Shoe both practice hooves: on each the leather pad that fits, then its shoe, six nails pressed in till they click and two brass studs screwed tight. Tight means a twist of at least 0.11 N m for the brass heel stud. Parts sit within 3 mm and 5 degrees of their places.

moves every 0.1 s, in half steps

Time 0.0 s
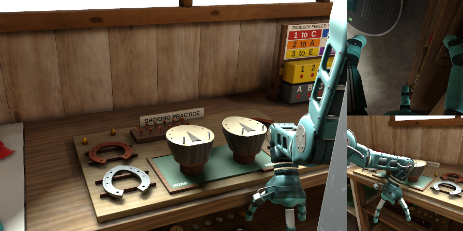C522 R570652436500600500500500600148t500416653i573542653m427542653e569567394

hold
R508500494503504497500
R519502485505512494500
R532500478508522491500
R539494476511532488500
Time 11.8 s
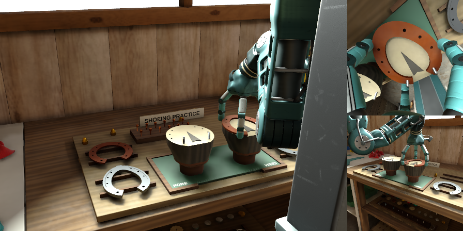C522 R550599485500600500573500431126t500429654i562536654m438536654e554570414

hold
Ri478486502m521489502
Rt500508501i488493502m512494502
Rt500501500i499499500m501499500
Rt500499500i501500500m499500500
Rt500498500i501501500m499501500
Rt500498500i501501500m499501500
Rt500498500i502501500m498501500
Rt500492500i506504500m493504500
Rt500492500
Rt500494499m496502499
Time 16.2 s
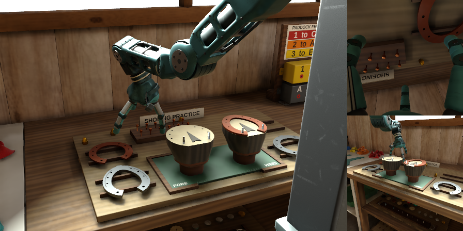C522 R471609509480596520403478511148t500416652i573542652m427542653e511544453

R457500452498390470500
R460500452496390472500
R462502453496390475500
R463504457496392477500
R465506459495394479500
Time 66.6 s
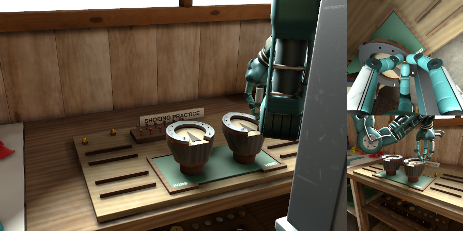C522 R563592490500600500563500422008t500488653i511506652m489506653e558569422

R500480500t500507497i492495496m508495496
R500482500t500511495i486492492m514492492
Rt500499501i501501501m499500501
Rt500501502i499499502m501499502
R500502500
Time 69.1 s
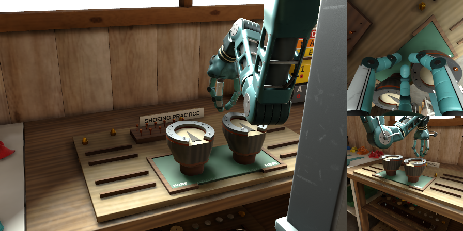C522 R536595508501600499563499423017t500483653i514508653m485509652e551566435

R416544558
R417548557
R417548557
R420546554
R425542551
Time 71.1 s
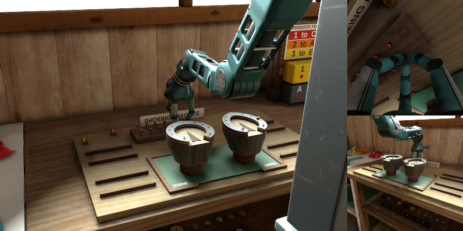C522 R505618528500600500564500423009t500488653i511506653m489507653e538556452

Rt500503500i497499500m503499500
Rt500504497i494496496m506496496
Rt500509494i487493491m513493491
Rt500513492i483490488m517490488
R500496500i484491489m516491489
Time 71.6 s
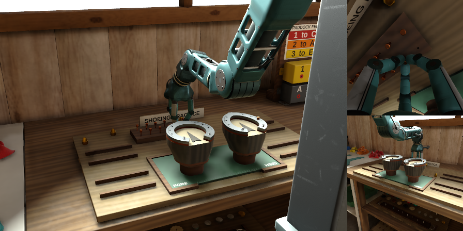C522 R505619528500600500564500423003t500491652i509505652m491505652e538556452

R501476499m515491490
R506456497
R529442483i485491490
R554440468
R572442455
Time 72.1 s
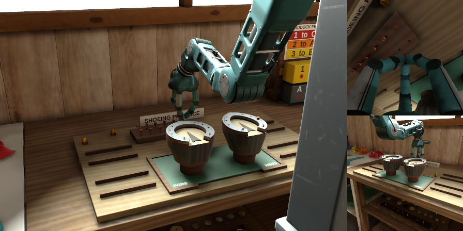C522 R510608525500600501564501423003t500491652i508505652m491505652e541559448

R580442452
R583444449
R585446448499498499500
R583448449
R583448449
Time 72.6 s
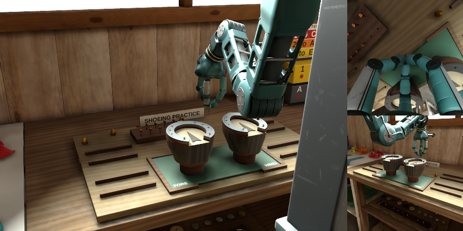C522 R531594512500600501564501424003t500491652i508505652m491505652e550564439

R586452449
R589460446
R587478447
R583494449497498500500
R565504460
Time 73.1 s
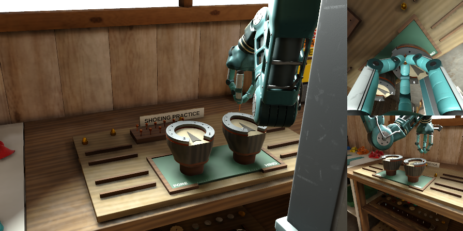C522 R551586500500600501565501424003t500491652i508505652m491505652e557566432

R544508473
R522506488
R507504496
R500500500
hold
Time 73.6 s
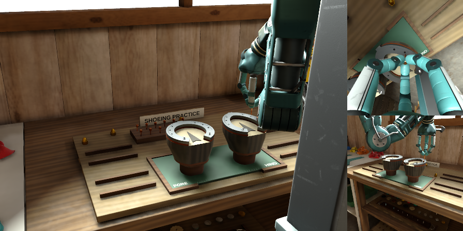C522 R559587495499600500565500424003t500491652i508505652m491505652e558567429

R500500500
R500504503
R500508503499500499500
R499510501
R499512501
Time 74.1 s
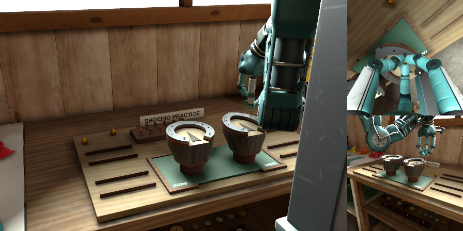C522 R559588496500600500565500424003t500491652i508505652m491505652e558567429

R500512500
R500512500
R501512499
R501512499
R500512500
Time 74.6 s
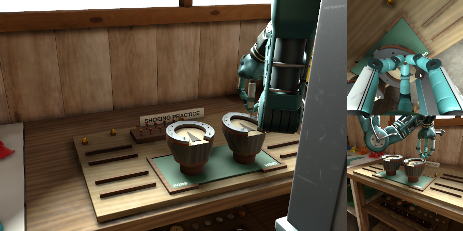C522 R559591496500600500565500424003t500491652i508505652m491505652e558567428

R499514499
R499514499500500500500
hold
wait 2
Rt500506497i491495495m508495495
R500500500t500501500i499499500m501499500
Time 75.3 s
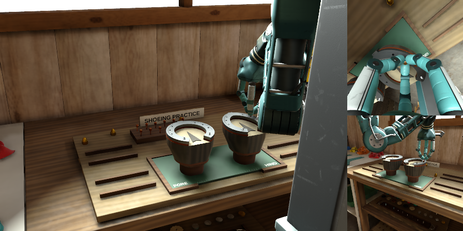C522 R559593496500600500565500424004t500491652i509505652m491505652e557568427

Rt500499500i501500500m499500500
R500498500t500499500i501501500m499501500
R500492500t500498499i501501499m499501499
R500486500t500502500i497498499m503498499
R500482500t500507497i490494495m509495495
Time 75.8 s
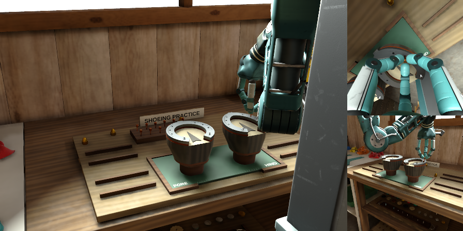C522 R559591495500600500565500424006t500489652i509505652m490506652e558568427

R500484500t500512495i485491492m515491492
R500490500t500509495m512493493
R500498500t500508496m511494494
R500502500t500499502i501501502m498501502
R500504500t500502502i498499502m501500502
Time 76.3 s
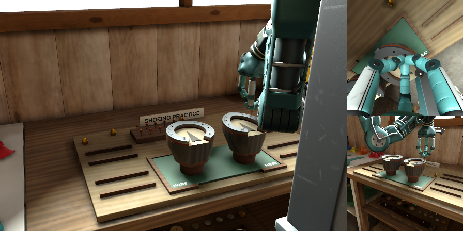C522 R559589496500600500565500424000t500491652i507504652m492504652e558567428

Rt500503501m502499501
Rt500504499m504498500
Rt500506497i493496496m506497497
R500506500t500507496i491495494m508496495
R500516500t500508496i490494494m509495495
R500522497t500509496i490494494m509495495
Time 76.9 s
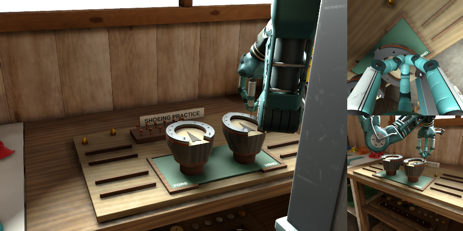C522 R559590496500600500565500424000t500493653i506504653m493504653e558567428

R500526497t500508497m508495496
R500530500
R499528501t500508496
R500520500m509495495
Rm508495496
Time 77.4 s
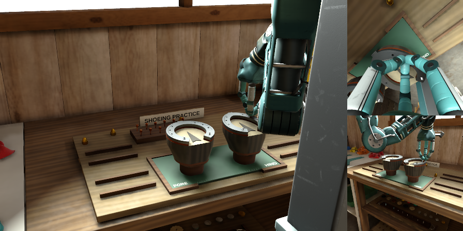C522 R559593495500600501565500424000t500493653i506504653m493504653e557568426

R500518500
hold
Ri491495495
R496504502t500505497i493496496m506497497
R489484506t500498499i500500498m499500499
R462480520t500492499i507504499m493504500
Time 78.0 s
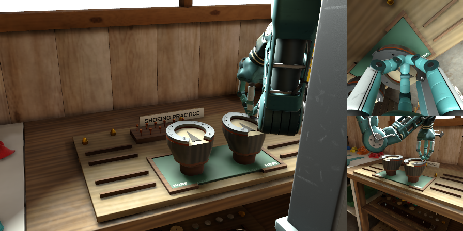C522 R558592496500600500565500424000t500492653i507504653m493504653e557568427

R430488534t500491500i508504500m492504500
R408504540t500493500i507504500
R401514544
R404524547501502501500
R407534547
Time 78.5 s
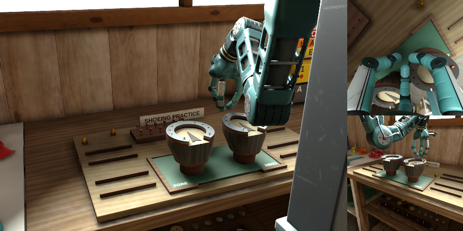C522 R537594506500600499565499424017t500483652i515508652m485508653e552566434

R408540546
R408544546
R408544546
R408544543
R411540543
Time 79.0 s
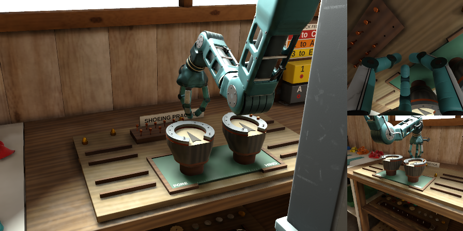C522 R513605517500600499564499424018t500483652i515509652m485509653e543562443

R418538541501502501500
R432532535
R451524526
R474512514
R490504505
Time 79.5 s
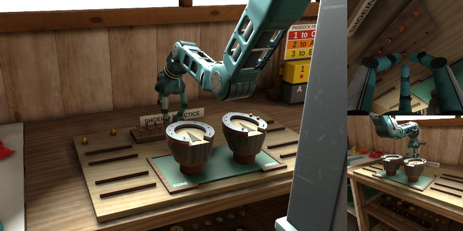C522 R497612525500600499564499423018t500483652i515509652m485509653e535556451

hold
hold
hold
R501510501501500499500
R500520503
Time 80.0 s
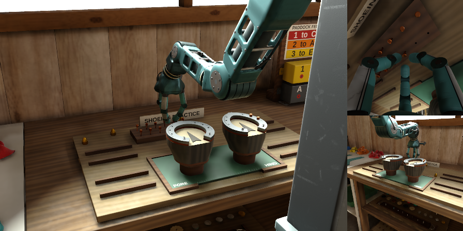C522 R497612525500600500564500423018t500483652i515509652m485509653e535556451

R500526500
R499526501t500503500i498499500m503498500
R500524500t500505500i496498500m505497500
R500516500t500505500
R500508500t500505500i496498500m505497500
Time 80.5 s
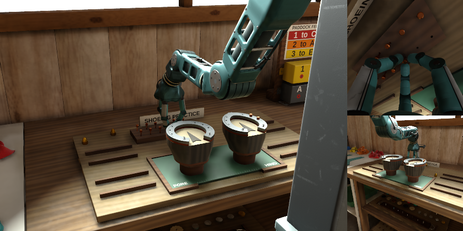C522 R497618525500600500564500423010t500487653i512507652m489506653e535556451

Rt500505500i496498500m505497500
Rt500503500i496498500m505497500
Rt500503498i496497498m505497497
Rt500508495i489494493m511494492
Rt500513492i484491488m516491488
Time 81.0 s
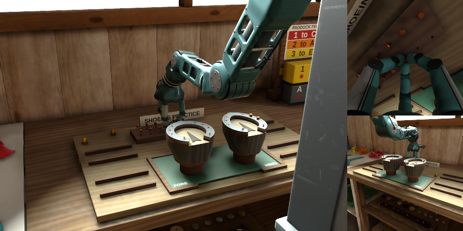C522 R497619525500600500564500423004t500490653i510506653m492505653e535556451

R500498500i484490489
R501478499
R506458497
R531444488
R557442474
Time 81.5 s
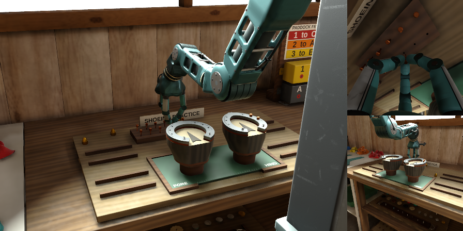C522 R499612524500600501564500423003t500491652i510506652m492504652e536557449

R577444465
R585448462
R588450459
R588450459
R588450459
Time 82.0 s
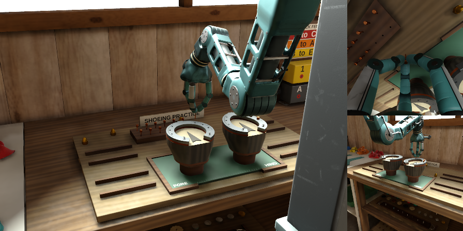C522 R520598514500600501564501423003t500491652i510506652m492504652e546563440

R589452460
R589452460
R589456460
R588468462499498499500
R584486463
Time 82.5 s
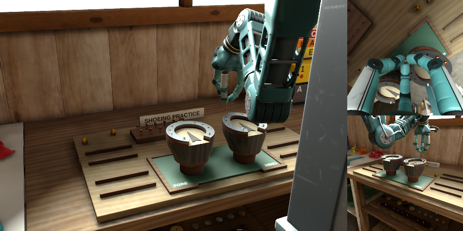C522 R543586504500600501564501423003t500491652i510506652m492504652e554566435

R567500469
R547506479
R524506489
hold
hold
